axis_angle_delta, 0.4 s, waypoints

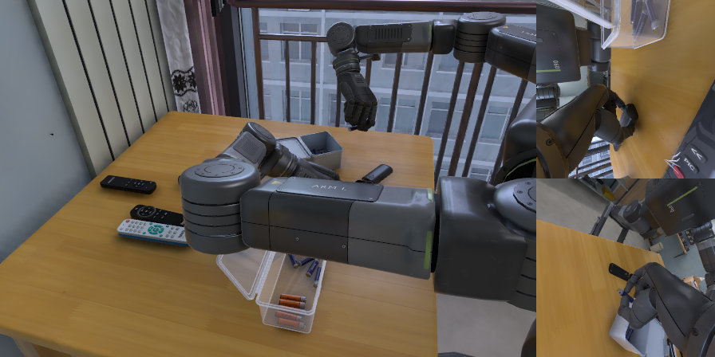R 511 -214 71, 2 23 -97, -93 36 7, 0, tips 17 36 106, 19 56 108, 6 44 65, -10 42 58, -22 41 52. L 430 7 13, -5 -65 -76, 100 -8 0, 17, tips 13 -26 123, 14 -70 125, 7 -45 62, -10 -43 55, -22 -42 51. Base. Camera 54 589 573, 56 -59 -58, -75 -66 -5

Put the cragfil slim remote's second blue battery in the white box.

right position: 4.5 7.3 1.4; rotation: -0.07 0.06 -1.00 11.0; thumb: 0.1 1.1 -0.6; index: 0.2 -1.1 -0.7; middle: 0.0 0.1 -0.2; ring: -0.1 0.1 -0.2; little: 0.0 0.0 -0.1
left position: -0.1 -0.3 -0.6; rotation: 0.90 -0.42 0.12 0.1; gripper: 0.2; thumb: 0.6 -3.8 -1.7; index: 0.8 4.1 -1.9; middle: 0.0 0.1 0.1; ring: 0.0 0.0 0.0; little: 0.0 0.0 0.0
base: 0.0 0.0 0.0
